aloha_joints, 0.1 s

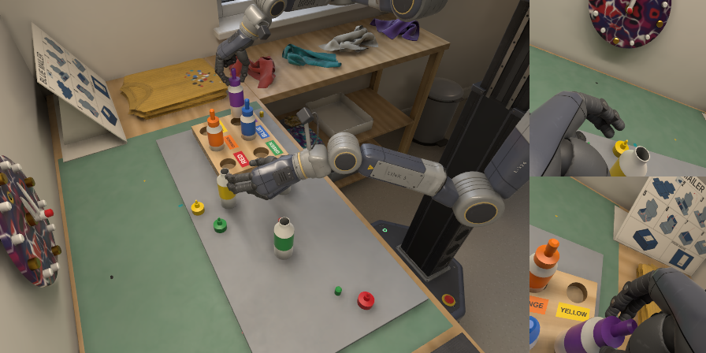R joints 87 78 -85 99 58 -67 35, 475 -452 192, -2 0 -100, 94 -35 -2, 24, tips 14 23 124, 24 64 125, 7 62 125, -10 43 56, -22 42 51. L joints -20 26 -16 80 -4 -39 83, 595 -126 154, 31 -81 -50, -93 -36 0, 58, tips 15 -10 124, 23 -83 126, 6 -83 126, -10 -40 66, -22 -39 59. Torso joints 629. Base. Camera 804 423 731, -31 -63 -71, -89 45 -1
[-0.342, 0.452, -0.274, 1.391, -0.072, -0.678, 1.441, 0.60, 0.015, -0.010, 0.124, 0.023, -0.083, 0.126, 0.006, -0.083, 0.126, -0.010, -0.040, 0.066, -0.022, -0.039, 0.059, 1.512, 1.355, -1.487, 1.736, 1.013, -1.162, 0.612, 0.25, 0.014, 0.023, 0.124, 0.024, 0.064, 0.125, 0.007, 0.062, 0.125, -0.010, 0.043, 0.056, -0.022, 0.042, 0.051, 0.629, 0.000, 0.000, 0.000]

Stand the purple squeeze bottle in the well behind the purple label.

[-0.343, 0.451, -0.273, 1.388, -0.073, -0.675, 1.442, 0.61, 0.015, -0.010, 0.124, 0.024, -0.084, 0.126, 0.006, -0.083, 0.126, -0.010, -0.040, 0.066, -0.021, -0.038, 0.059, 1.513, 1.354, -1.490, 1.740, 1.006, -1.161, 0.615, 0.09, 0.015, 0.044, 0.118, 0.022, 0.052, 0.121, 0.006, 0.050, 0.120, -0.010, 0.042, 0.056, -0.022, 0.042, 0.051, 0.629, 0.000, 0.000, 0.000]
